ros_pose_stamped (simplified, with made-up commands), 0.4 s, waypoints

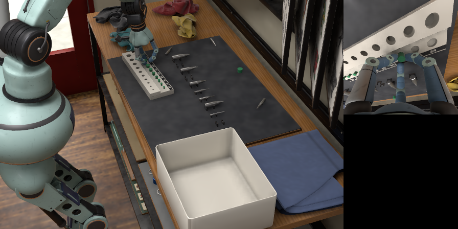R 427 265 50, 14 -2 -99, 78 62 9, 16, tips 0 -16 146, 15 10 147, -13 7 145. Base. Camera -45 -1430 1151, 25 74 -62, 94 -34 -3
pose: {position: {x: 0.4270, y: 0.2648, z: 0.0504}, orientation: {x: 0.433, y: 0.899, z: 0.020, w: 0.068}}
gripper: {position: 0.0162}
thumb: {thumb_x: 0.0000, thumb_y: -0.0157, thumb_z: 0.1463}
index: {index_x: 0.0150, index_y: 0.0101, index_z: 0.1469}
middle: {middle_x: -0.0126, middle_y: 0.0073, middle_z: 0.1449}
base: {forward: 0.0000, left: 0.0000, turn_left: 0.000}

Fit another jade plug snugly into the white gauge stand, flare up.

pose: {position: {x: 0.4275, y: 0.2648, z: 0.0492}, orientation: {x: 0.433, y: 0.899, z: 0.020, w: 0.069}}
gripper: {position: 0.0238}
thumb: {thumb_x: 0.0000, thumb_y: -0.0206, thumb_z: 0.1463}
index: {index_x: 0.0178, index_y: 0.0114, index_z: 0.1459}
middle: {middle_x: -0.0154, middle_y: 0.0092, middle_z: 0.1450}
base: {forward: 0.0000, left: -0.0002, turn_left: 0.000}
